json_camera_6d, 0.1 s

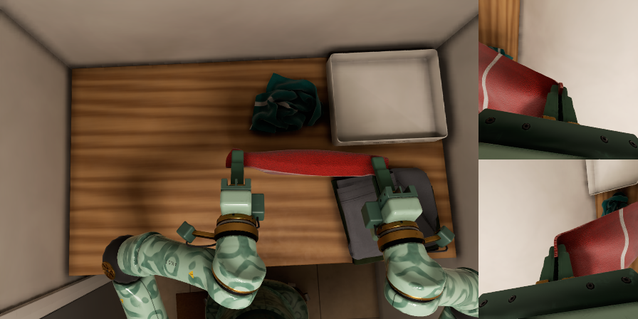R 248 11 681, -5 -83 56, 1 56 83, 3. L -3 0 678, 1 -83 56, -2 -56 -83, 3. Base. Camera 2025, 0 -14 -99
{"right": {"position": [0.248, 0.011, 0.681], "rotation": [0.999, -0.047, 0.023, 0.007, 0.560, 0.828], "gripper": 0.003}, "left": {"position": [-0.003, 0.000, 0.678], "rotation": [-1.000, 0.000, 0.026, -0.021, -0.560, -0.828], "gripper": 0.003}, "base": [0.000, 0.000, 0.000]}

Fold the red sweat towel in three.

{"right": {"position": [0.244, 0.015, 0.694], "rotation": [0.995, -0.088, 0.039, 0.019, 0.581, 0.814], "gripper": 0.000}, "left": {"position": [-0.005, 0.019, 0.686], "rotation": [-0.999, 0.052, 0.006, -0.035, -0.580, -0.814], "gripper": 0.000}, "base": [0.000, 0.000, 0.000]}
